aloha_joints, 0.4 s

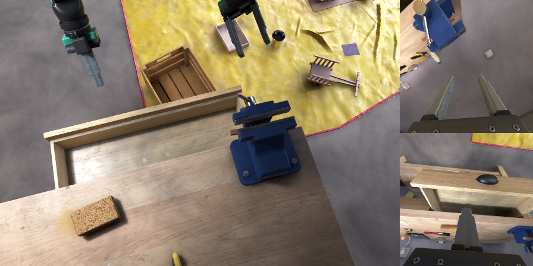R joints -11 -40 120 -8 -47 15, 195 -188 240, 56 0 -83, 0 100 0, 0. L joints -2 -38 107 5 21 -34, 289 199 393, 100 0 0, 0 88 48, 52. Torso joints 572. Base. Camera 663 -9 1010, -31 6 -95, 25 97 -2
[-0.032, -0.669, 1.873, 0.095, 0.369, -0.594, 0.65, -0.191, -0.693, 2.099, -0.142, -0.820, 0.257, 0.00, 0.572, 0.000, 0.000, 0.000]

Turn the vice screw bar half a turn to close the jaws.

[-0.032, -0.665, 1.857, 0.093, 0.380, -0.592, 0.65, -0.191, -0.691, 2.087, -0.144, -0.811, 0.258, 0.00, 0.563, 0.000, 0.000, 0.000]
